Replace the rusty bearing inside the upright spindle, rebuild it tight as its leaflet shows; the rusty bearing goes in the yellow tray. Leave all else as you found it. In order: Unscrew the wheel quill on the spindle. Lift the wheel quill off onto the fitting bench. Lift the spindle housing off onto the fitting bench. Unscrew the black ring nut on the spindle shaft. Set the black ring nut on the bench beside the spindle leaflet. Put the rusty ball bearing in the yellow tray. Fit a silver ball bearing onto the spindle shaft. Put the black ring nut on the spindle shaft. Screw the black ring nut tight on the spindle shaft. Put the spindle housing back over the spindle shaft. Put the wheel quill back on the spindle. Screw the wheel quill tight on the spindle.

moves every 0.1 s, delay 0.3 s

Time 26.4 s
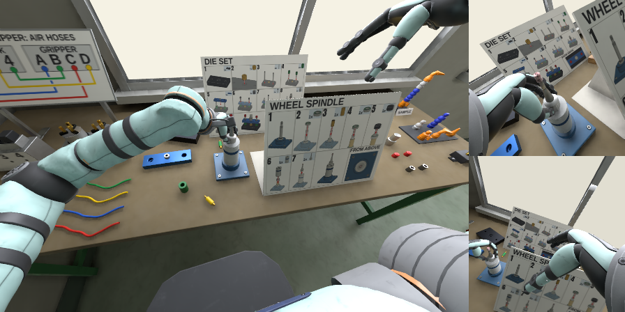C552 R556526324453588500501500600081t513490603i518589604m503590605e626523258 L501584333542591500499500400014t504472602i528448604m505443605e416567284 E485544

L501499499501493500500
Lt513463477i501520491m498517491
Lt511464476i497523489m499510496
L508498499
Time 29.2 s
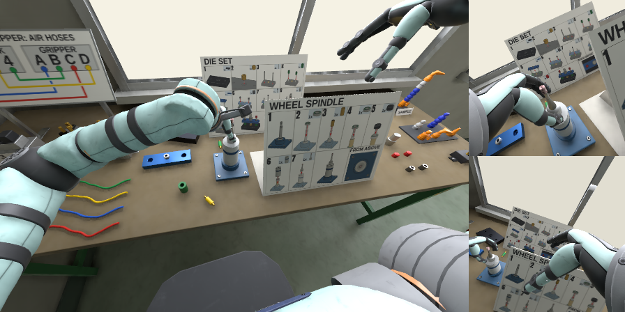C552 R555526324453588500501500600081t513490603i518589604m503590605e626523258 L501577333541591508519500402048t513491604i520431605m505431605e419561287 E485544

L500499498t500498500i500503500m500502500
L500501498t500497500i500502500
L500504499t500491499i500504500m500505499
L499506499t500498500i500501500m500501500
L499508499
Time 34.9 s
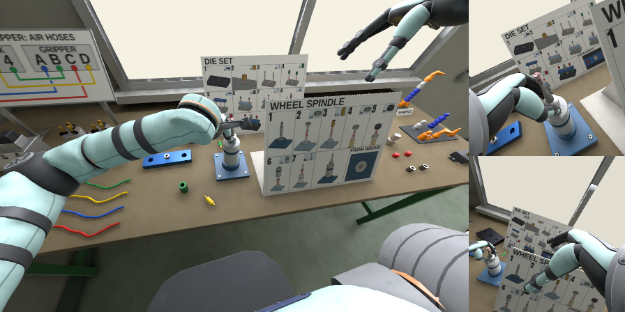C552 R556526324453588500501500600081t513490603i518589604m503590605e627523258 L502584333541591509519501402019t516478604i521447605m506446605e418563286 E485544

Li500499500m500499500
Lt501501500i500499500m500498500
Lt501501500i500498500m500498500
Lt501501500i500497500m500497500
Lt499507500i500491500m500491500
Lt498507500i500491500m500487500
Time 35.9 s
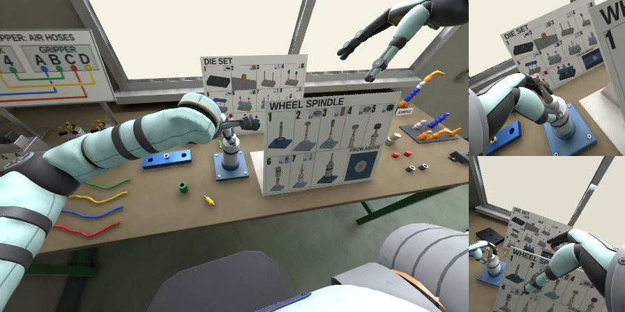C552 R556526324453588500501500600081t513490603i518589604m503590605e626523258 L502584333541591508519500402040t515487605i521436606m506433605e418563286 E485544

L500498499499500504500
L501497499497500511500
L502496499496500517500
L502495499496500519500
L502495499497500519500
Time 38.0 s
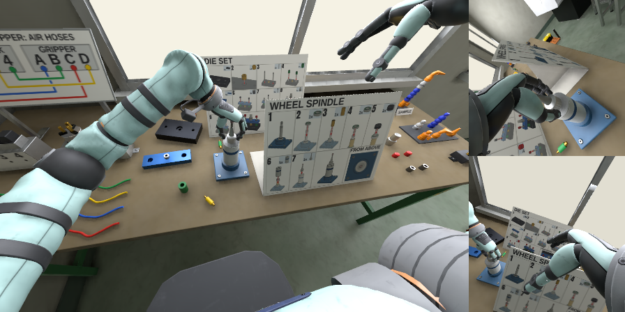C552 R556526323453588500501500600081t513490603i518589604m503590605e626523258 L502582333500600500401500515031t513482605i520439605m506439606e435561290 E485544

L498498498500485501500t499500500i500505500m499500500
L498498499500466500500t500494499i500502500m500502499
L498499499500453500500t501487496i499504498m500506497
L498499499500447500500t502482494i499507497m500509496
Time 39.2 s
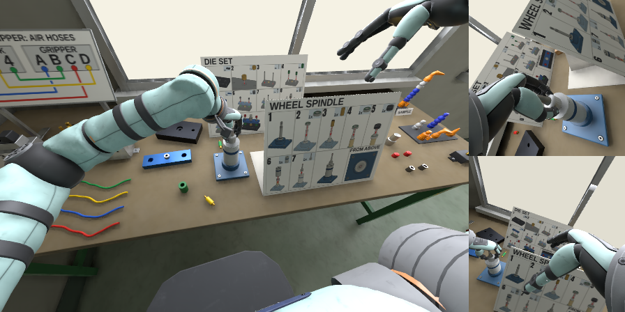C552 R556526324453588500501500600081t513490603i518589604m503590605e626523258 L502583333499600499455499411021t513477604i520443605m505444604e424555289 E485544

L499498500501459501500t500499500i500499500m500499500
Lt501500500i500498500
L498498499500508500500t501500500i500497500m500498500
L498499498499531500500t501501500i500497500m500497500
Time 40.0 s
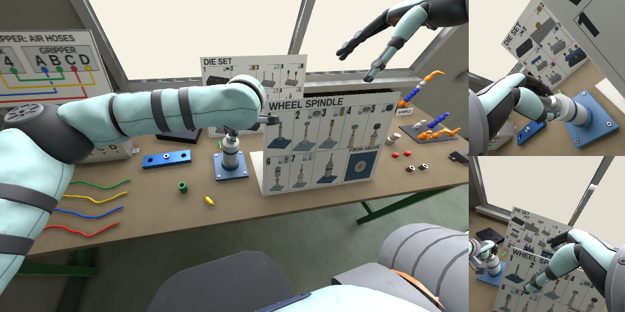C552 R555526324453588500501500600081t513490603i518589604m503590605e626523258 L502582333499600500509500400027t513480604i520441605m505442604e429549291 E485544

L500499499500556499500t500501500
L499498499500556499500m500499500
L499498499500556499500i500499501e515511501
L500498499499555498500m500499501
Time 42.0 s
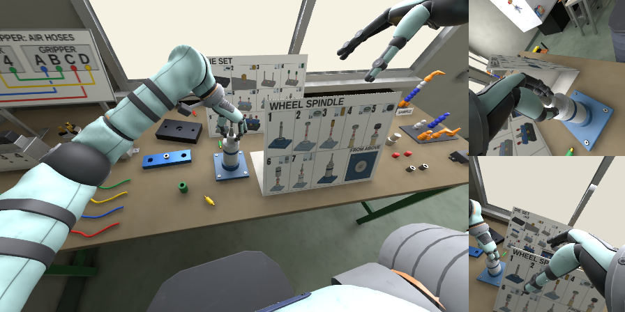C552 R555526323453588500501500600081t513490603i518589604m503590605e626523258 L502582333499600500400499495021t512477604i521444606m506444605e426562288 E485544

L500498498501445500500
L500498499500445499500
L499498499500446499500t504482494e525473509
L499498499500446500500
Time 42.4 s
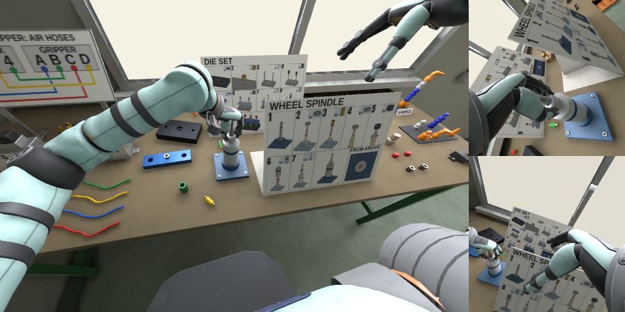C552 R556526324453588500501500600081t513490603i518589604m503590605e626523258 L502582333499600500437499422021t512477604i521444606m506444605e422556288 E485544

L500498499500450501500t502491498i499505499m499504499
L500498499501459501500t499500500i500501500m500499500
Lt499501500i500499500
L499498499500508501500t500501500i500498500m501498500
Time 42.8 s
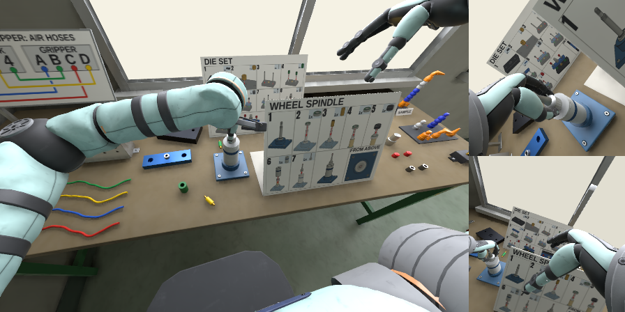C552 R556526324453588500501500600081t513490603i518589604m503590605e626523258 L502582333501600499514499401021t512478604i521444605m506445605e434543291 E485544

L498499499499531501500t501501500i500497500m500498500
L498499499499546500500t501502500i500497500m500497500
L499498498500553500500t500503500i500496500m500497500
L499498498501555499500m500498500
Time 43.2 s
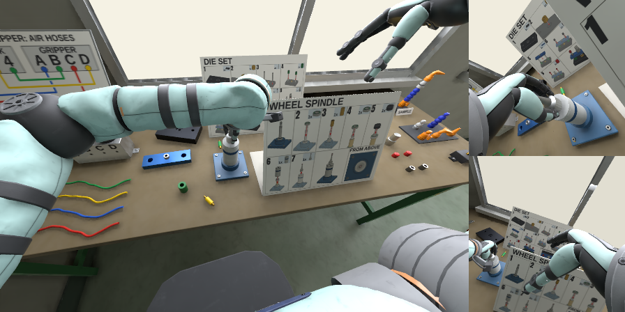C552 R555526324453588500501500600081t513490603i518589604m503590605e626523258 L501582333500600500526500403025t511480605i521443606m506443605e433543291 E485544

L499499499500556499500
L499499500500555500500t501500500e493526494
L499499500500555499500i499500500
L500499499500555499500
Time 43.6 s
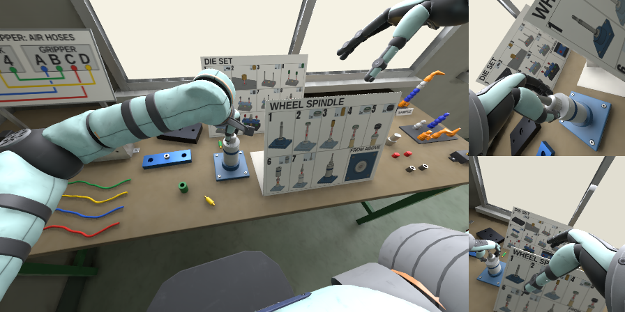C552 R555526323453588500501500600081t513490603i518589604m503590605e627523258 L502582333499600500450499414031t512483605i521439606m506440605e422557288 E485544

L500498499500555499500m499499500
L499498499500555499500
L500498498500550499500t500494500i500506500m499505500
L500498498500540500500m500505500
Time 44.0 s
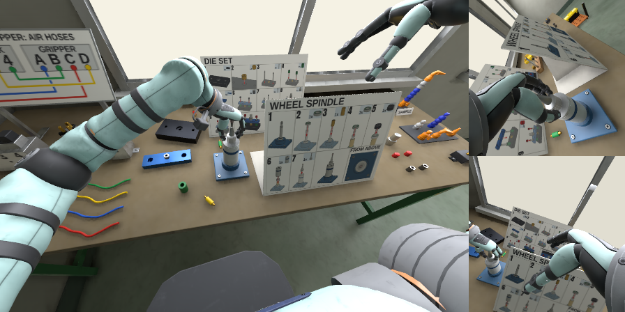C552 R556526323453588500501500600081t513490603i518589604m503590605e627523258 L502582333499600500402499480031t512483605i520439606m506440605e427561288 E485544

Li500506500
L499498498501491500500t500499500i500502500m501500500
L498498498501468501500t501493498i499505499m500502499e475516495
L498499499500454501500t502485496i499507498m500505498
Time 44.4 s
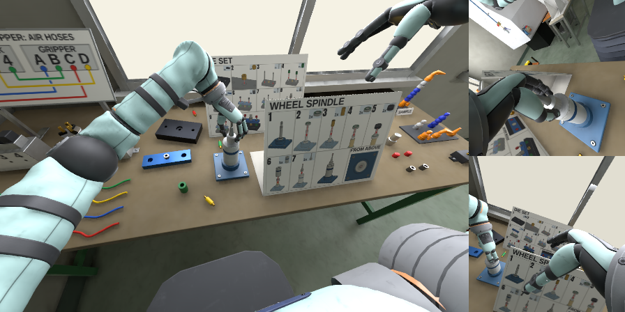C552 R556526323453588500501500600081t513490603i518589604m503590605e626523258 L502582333501600500411501545024t513479605i520442606m505443605e439556291 E485544

L499499499500447499500t502482494i499510497m499508497
L499498499500445499500t502484495
L499498499500445499500t502483495i498511497m499509497e481493496
L500498499501445500500
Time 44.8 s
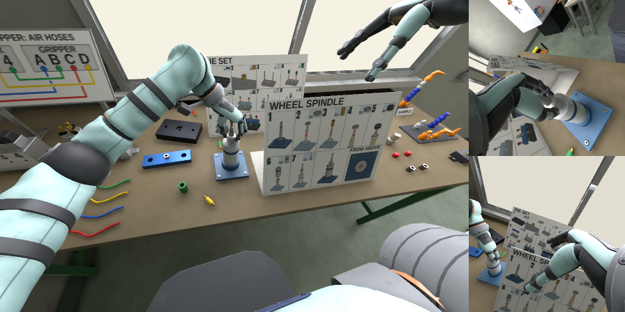C552 R555526323453588500501500600081t513490603i518589604m503590605e626523258 L502582333499600500400499495021t513477604i520443606m506443605e426562288 E485544

L500498499501445500500
L500498499501445499500m500507498
L499498499500445499500
L499498499500445500500
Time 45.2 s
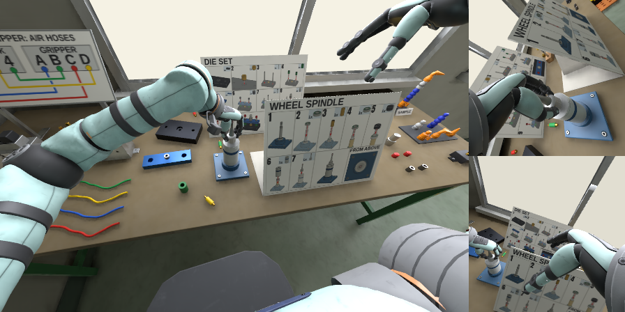C552 R556526324453588500501500600081t513490603i518589604m503590605e626523258 L502582333499600500437499422020t513477604i520444606m505444605e421555289 E485544

L499498500500450500500t501491498i499505499m500504499
L499498500501459500500t499500500i499500500m499500500
L499498499501480500500t500501500i500499500m500499500e518489501
L499498499500508500500i500498500m500498500
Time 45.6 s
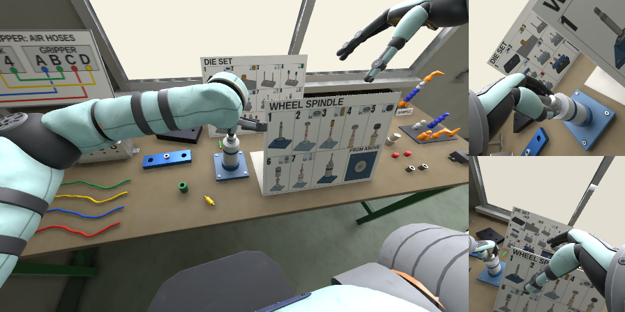C552 R555526324453588500501500600081t513490603i518589604m503590605e626523258 L502582333500600499514500401020t513477605i520444606m505445605e434540291 E485544

L498499499499532500500t501501500i500497500m500497500
L498499498499546500500t501501500i500496500m500497500
L499499498500553499500t500502500i500496500m500497500
L500499498500555499500
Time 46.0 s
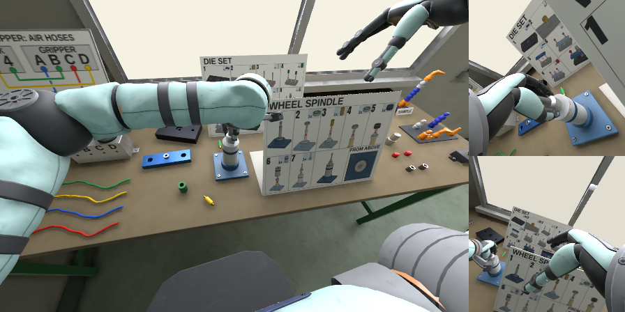C552 R555526324453588500501500600081t513490603i518589604m503590605e626523258 L501582333499600500526500403025t513480605i520443606m504443605e433542291 E485544

L500499499500556499500
L499498500501555499500m501499500
L499498500501555499500
L499498499500555499500e515514501
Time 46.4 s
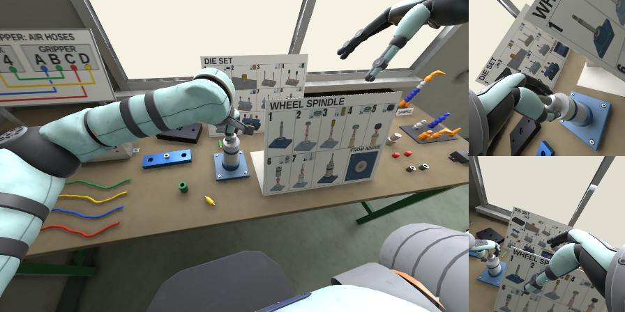C552 R556526323453588500501500600081t513490603i518589604m503590605e627523258 L502582333499600499450499414030t513482605i520439606m504440605e422556288 E485544

L499498499499555499500
L500499499499555499500i500501499
L501499498500549499500t500493499i500506499m500505500
L500498498501540499500t500493500i500506500
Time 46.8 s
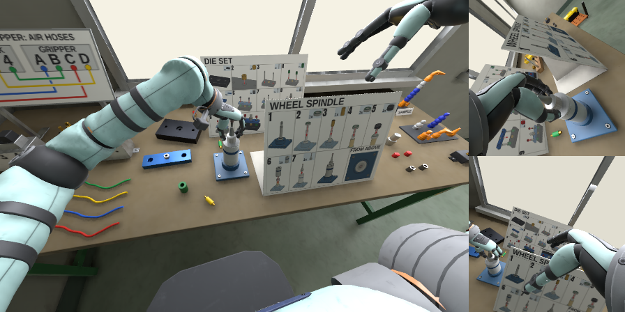C552 R556526324453588500501500600081t513490603i518589604m503590605e627523258 L501582333499600500402499480031t513482605i520438606m505439605e427561289 E485544

L499498498501527500500i500504500
L499498498500512500500t500499500i500499500m500501500
Lt500493498i499502499m500503499
Lt500486495i499506498m500506497
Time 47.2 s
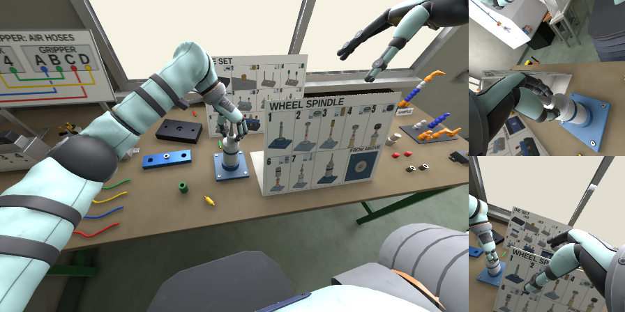C552 R555526323453588500501500600081t513490603i518589604m503590605e626523258 L502582333501600500411501546024t513479605i520442605m505443605e440556291 E485544

Lt501482494i499508498m500508497
L500498498501492501500
L500498498500479501500t501483495i499508498m499509497
L500498498500466500500m499509497
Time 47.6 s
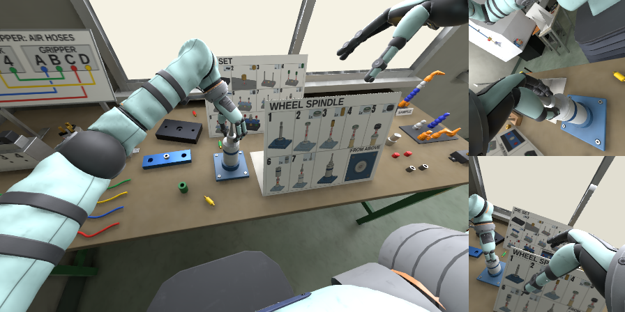C552 R555526323453588500501500600081t513490603i518589604m503590605e626523258 L502582333501600500414501551022t513477604i520442605m505443605e441555291 E485544

L499498499500454500500
L499498499500448500500e466510492
L500498499501446499500
L500498499501445499500
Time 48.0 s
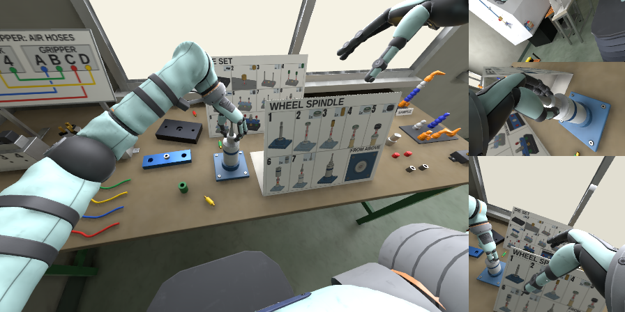C552 R555526323453588500501500600081t513490603i518589604m503590605e627523258 L502582333499600500401499514021t513477604i520443605m505444605e429560289 E485544

L499498499500446499500e492484500
L499498499500446499500
L500498499500445500500
L500498499500445500500
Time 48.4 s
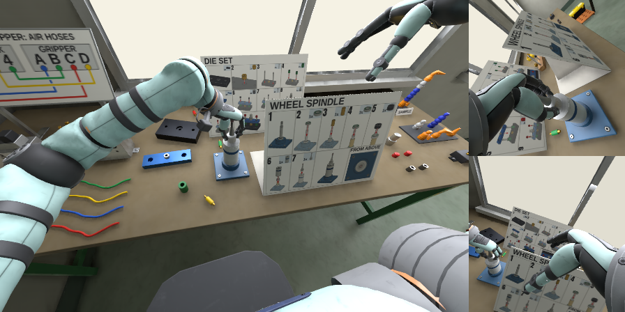C552 R556525323453588500501500600081t513490603i518589604m503590605e627523258 L502582333499600500422499437021t513477604i520444605m505444605e420556288 E485544

L499498500500445500500
L499498500500450500500t500491498i500503500m500504499
L499497499501459500500t501500500i500499500m500500501
Lt500501500m500499500e520489501
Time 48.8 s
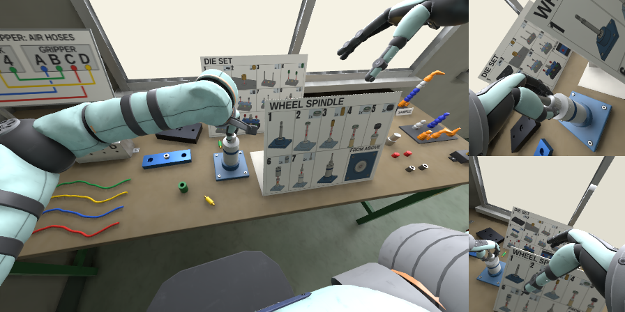C552 R556526324453588500501500600081t513490603i518589604m503590605e626523258 L502582333500600499494499400021t513477604i520444605m505444605e430542291 E485544

L498498499500508500500t501501500i500498500m500498500
L498499499499531500500t501501500i500497500m500498499
L498499498499546500500t500502500i500497500m500497500
L499499498500553500500i500499500
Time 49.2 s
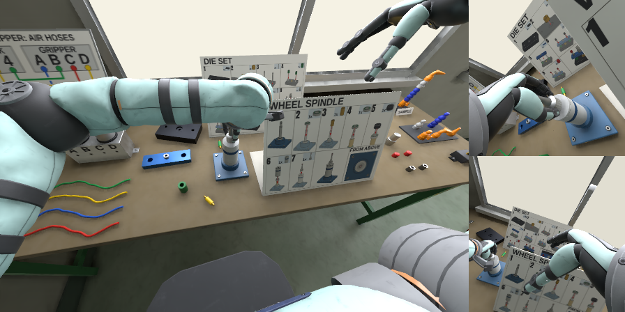C552 R555526324453588500501500600081t513490603i518589604m503590605e626523258 L502581333500600500537500407025t512480605i520443605m505442606e436537291 E485544

L500499499500555500500t500502500
L500498499500556499500t500501500i500499500
L499498499500556499500
L499499499500555499500
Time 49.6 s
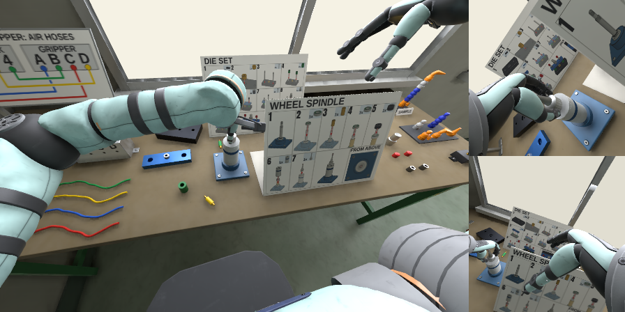C552 R555525323453588500501500600081t513490603i518589604m503590605e627523258 L502581333499600499469499405029t513481605i520440605m505440605e423552289 E485544

L500499500500555499500
L500498499500555499500e526507505
L500498499499555499500
L500499499499549499500t500494500i500504501m500505500
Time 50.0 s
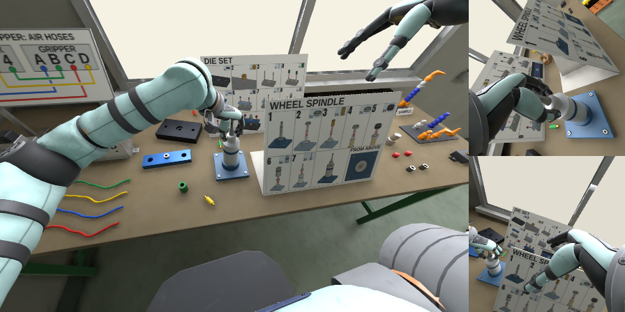C552 R556525323453588500501500600081t513490603i518589604m503590605e627523258 L502581333498600500408499460030t513482605i520439605m505440605e423559288 E485544

L500498498500540499500
Lt500494500i500504500m500505500
L499498498501492501500t500498499i500501499m500501499
L498498498501468501500t500492498i500504499m500503499
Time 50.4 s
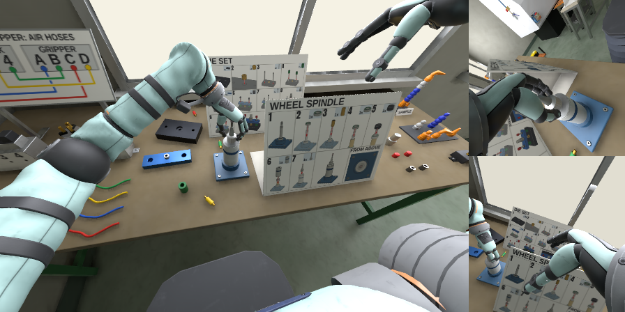C552 R556526323453588500501500600081t513490603i518589604m503590605e626523258 L502582333501600500406501535026t513480605i520441605m505441605e438556291 E485544

L498498498500453501500t501485495i499507498m500506497
L499498499500447500500t502481494i499509498m500508497
L500498498500445499500t503483495m500509497e472500493
L500498498501445499500t503483495
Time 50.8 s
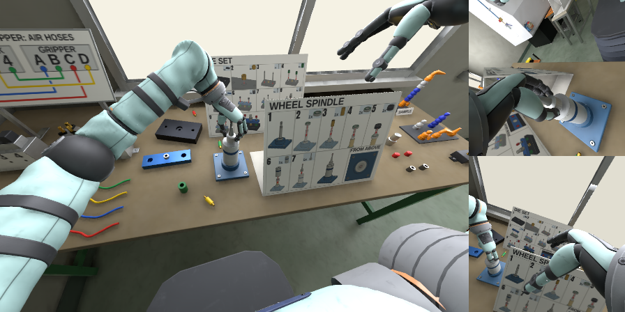C552 R555526323453588500501500600081t513490603i518589604m503590605e626523258 L502581333499600500401499515023t512478605i520443605m505443605e428559289 E485544

L500498498501445500500
L500498498500445500500e505478504
L500498499500446499500
L500498499501445500500
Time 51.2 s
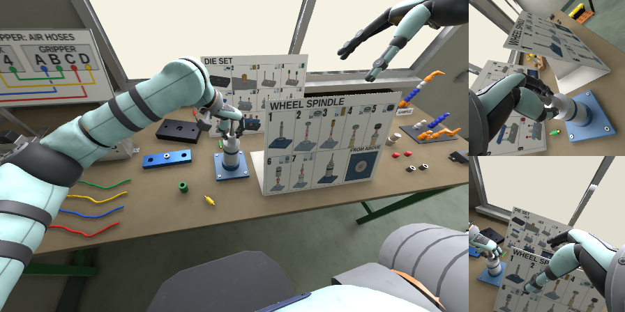C552 R556526323453588500501500600081t513490603i518589604m503590605e627523258 L502582333499600500422499437021t512477604i521443605m505444605e420555288 E485544

L500498499501445501500
L500498499501450501500t502491498i499504499m500504499
L500498500501459501500t499500500i500501500m500501500
Lt500501500i500499500m500499500
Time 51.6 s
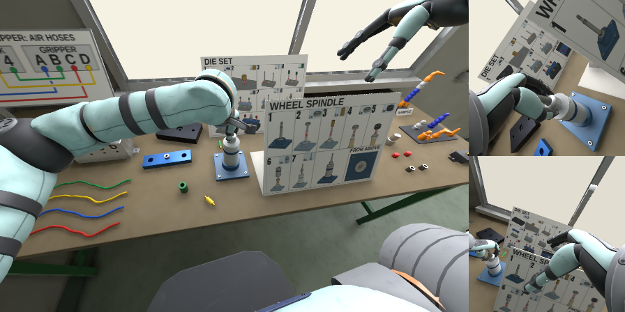C552 R556526324453588500501500600081t513490603i518589604m503590605e627523258 L502582333500600499494499400021t512477604i521444605m505444605e430542291 E485544

L499497499500508500500t501501500i500498500m500498500
L499498499500531500500t502501500i500497500m500497500
L498499499500546500500t501502500i500497500m500497500
L498498498500553500500t500502500
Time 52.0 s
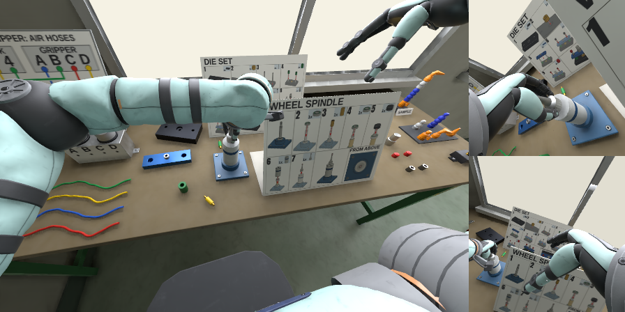C552 R555526324453588500501500600081t513490603i518589604m503590605e626523258 L502582333500600500537500407024t510479605i521443605m505443605e436535291 E485544

L499498498500555500500
L499499499500555500500
L499499500500555499500t501501500
L499499500500555499500e503524498
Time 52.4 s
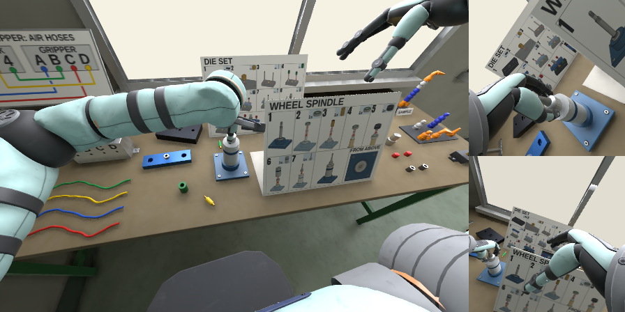C552 R555526323453588500501500600081t513490603i518589604m503590605e627523258 L502581333499600499468499405029t512481605i521440605m505440605e423550289 E485544

L499498500500555499500
L499499499500555499500
L500499499500555499500
L500498498500550500500t500494500i499505500m500505500
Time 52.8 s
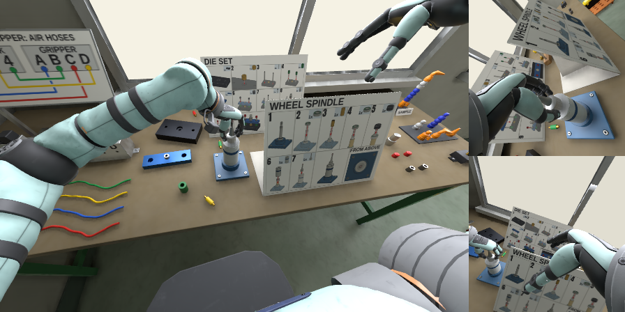C552 R556526323453588500501500600081t513490603i518589604m503590605e627523258 L502581333499600500408499460030t512482605i521440605m505440605e423559288 E485544

L500498498500540500500
L500498498501527500500i500505500m500505500
L499498498501512500500t500497499i500501499m500501499
Lt500490497i500503499m500503498
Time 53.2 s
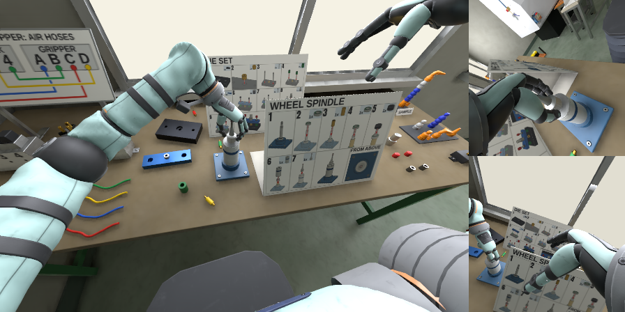C552 R556526323453588500501500600081t513490603i518589604m503590605e626523258 L502581333501600500407501536026t513480605i520441605m505442605e437555291 E485544

Lt501484495i499506498m500506497
Lt501483495i499508498m500508497
L500498498500492501500i499509498
L500498498500480501500m500508497
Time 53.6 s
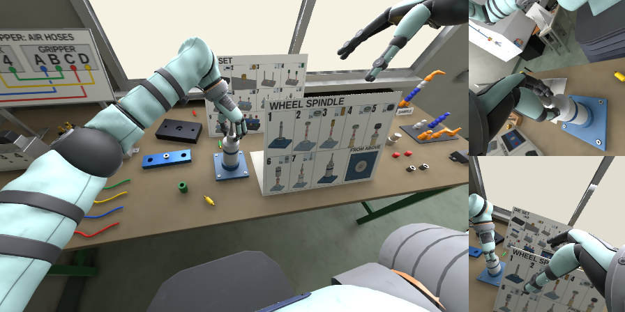C552 R555526323453588500501500600081t513490603i518589604m503590605e626523258 L502581333501600500414501551022t513478604i520443605m505443605e440554291 E485544

L499498498500466500500t501483495
L499498498500454500500i498507498
L499498498500447500500e465508491
L499498498501445499500
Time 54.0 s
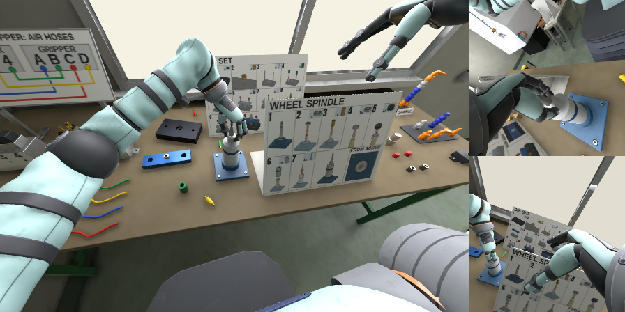C552 R555526323453588500501500600081t513490603i518589604m503590605e626523258 L502581333500600500405500532021t513477604i521444605m506444605e432557290 E485544

L499498498501445499500
L499498499500446500500e493482500
L499498499500446500500
L499498499501445500500
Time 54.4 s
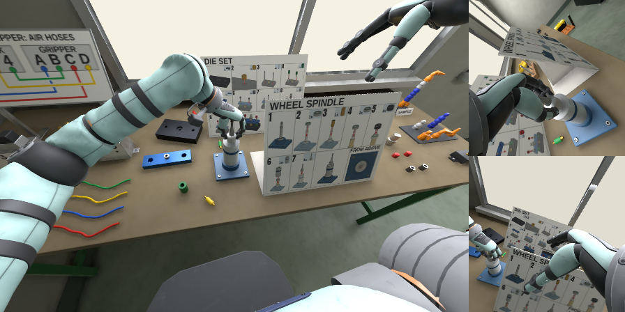C552 R556526323453588500501500600081t513490603i518589604m503590605e627523258 L502582333499600500411499454021t512477604i520444605m505444605e420556288 E485544

L499498499500445500500
L499498499500445500500
L499498499501450501500t501492498i499504499m500504499
L499498499501459501500t499500500i500501500m500500501
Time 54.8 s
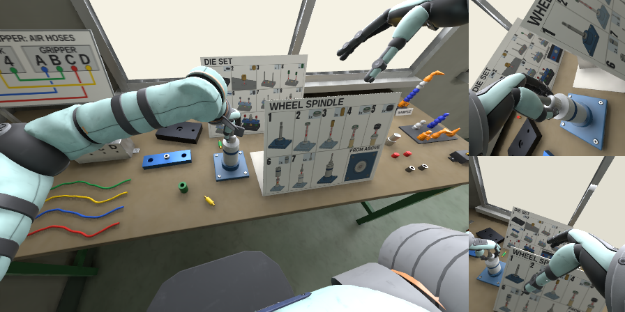C552 R556526324453588500501500600081t513490603i518589604m503590605e626523258 L502582333500600500474499404021t512477604i520444605m505444605e426544290 E485544

Lt500501500i500499500m500499500
L498498499500508500500t500501500i500498500m500498500
L498498499500532500500t501501500i500497500m500498499
L498498499500546500500t500502500i500497500m500497500
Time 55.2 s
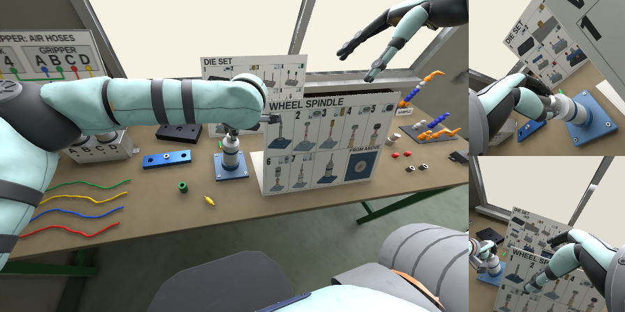C552 R555526324453588500501500600081t513490603i518589604m503590605e626523258 L502582333500600500539500408023t511478604i520443605m506443605e438532291 E485544

L499499498500553500500t500502500
L499499499500555500500t500502500i500499500m500499500e471540493
L499498499500555499500
L499498500500555499500
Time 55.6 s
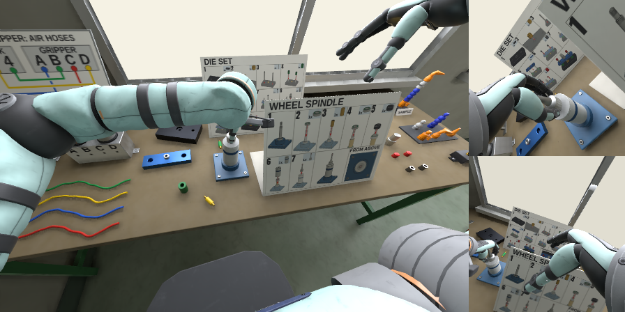C552 R555526324453588500501500600081t513490603i518589604m503590605e626523258 L502581333499600499489499401027t512480604i520440605m505440605e425545290 E485544

L499498500501555499500m500499500
L499499499500555499500
L499499499500554499500e526509506
L500498499500554499500i500499500
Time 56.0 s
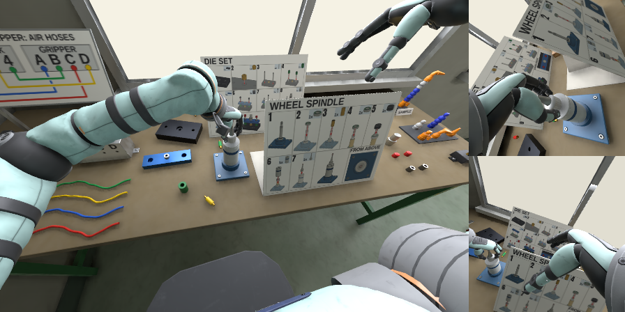C552 R556526323453588500501500600081t513490603i518589604m503590605e626523258 L502581333499600500419499442029t512482604i520440605m505440605e420556288 E485544

L500498499500550499500t501495500i500504500m500504500
L500498499500541500500
Lm500504500
L499499498501492501500t500501500i500504500m500504500
